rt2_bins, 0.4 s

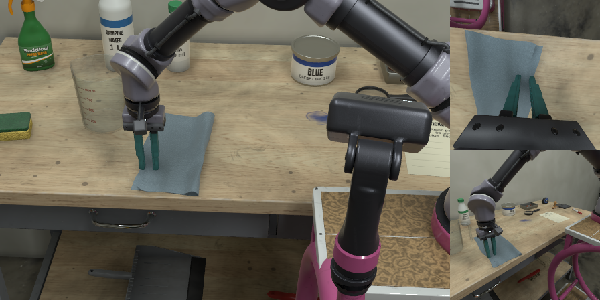R 485 519 914, 0 -2 -100, 1 100 -2, 18. Camera -622 314 1809, 79 3 -61, 5 -100 1

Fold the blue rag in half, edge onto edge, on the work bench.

0 128 131 129 128 128 128 200
